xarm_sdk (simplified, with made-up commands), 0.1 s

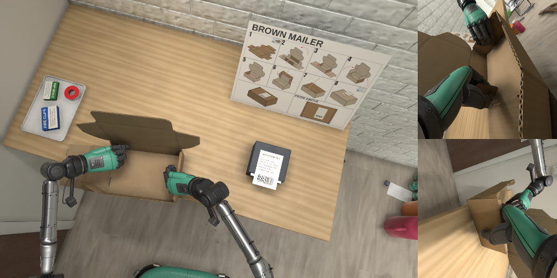R 623 50 885, 54 14 -83, -34 94 -7, 5, tips 16 40 124, 21 62 124, 4 58 123, -12 62 121, -28 62 109. L 647 265 881, 37 -10 -92, -22 96 -19, 0, tips 17 -36 123, 20 -50 125, 5 -48 124, -12 -57 121, -26 -88 109. Base. Camera 504 -63 1874, 25 4 -97, 15 -99 0
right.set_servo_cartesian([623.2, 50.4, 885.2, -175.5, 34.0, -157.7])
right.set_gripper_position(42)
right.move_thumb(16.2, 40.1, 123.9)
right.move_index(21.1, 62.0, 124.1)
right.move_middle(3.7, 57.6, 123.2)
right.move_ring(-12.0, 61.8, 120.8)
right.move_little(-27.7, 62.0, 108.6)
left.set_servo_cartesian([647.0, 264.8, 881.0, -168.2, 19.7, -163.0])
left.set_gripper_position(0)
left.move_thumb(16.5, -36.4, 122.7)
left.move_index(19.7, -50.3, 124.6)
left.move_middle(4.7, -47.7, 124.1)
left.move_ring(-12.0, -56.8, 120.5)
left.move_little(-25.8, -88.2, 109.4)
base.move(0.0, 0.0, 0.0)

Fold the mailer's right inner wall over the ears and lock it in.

right.set_servo_cartesian([624.5, 50.6, 882.7, -175.6, 33.9, -158.2])
right.set_gripper_position(0)
right.move_thumb(19.7, 55.3, 118.4)
right.move_index(20.7, 53.2, 121.3)
right.move_middle(3.9, 54.4, 121.9)
right.move_ring(-11.9, 61.8, 120.8)
right.move_little(-27.8, 62.7, 109.4)
left.set_servo_cartesian([649.7, 260.2, 870.2, -165.7, 19.7, -162.9])
left.move_thumb(16.4, -48.4, 118.5)
left.move_index(19.9, -39.9, 120.0)
left.move_middle(4.7, -43.2, 122.3)
left.move_ring(-12.1, -57.2, 120.9)
left.move_little(-27.4, -90.2, 109.2)
base.move(0.0, -0.1, 0.0)
